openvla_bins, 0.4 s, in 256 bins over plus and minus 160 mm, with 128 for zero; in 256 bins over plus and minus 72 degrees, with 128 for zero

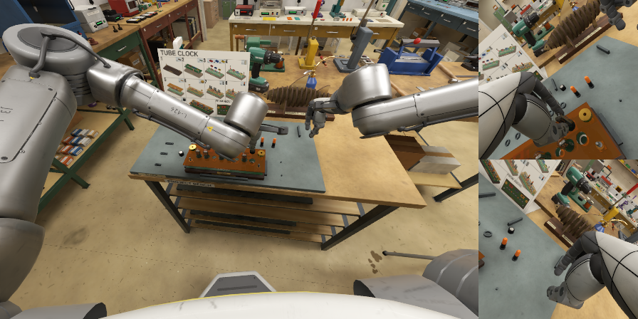R 243 -101 584, 0 65 76, -6 -76 64, 10, tips 15 32 134, 17 70 135, 7 47 80, -11 43 71. L 46 -52 589, 1 63 78, -12 78 -62, 4, tips 16 -37 133, 19 -66 135, 7 -48 68, -11 -46 60. Base. Head -4 50. Camera 550, 0 -64 -77

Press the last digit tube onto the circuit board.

128 128 128 128 128 128 26 128 128 128 128 128 128 128 128 128 128 128 128 129 140 129 128 128 128 0 128 129 129 128 127 129 128 128 128 128 128 128 128 128 128 128 128
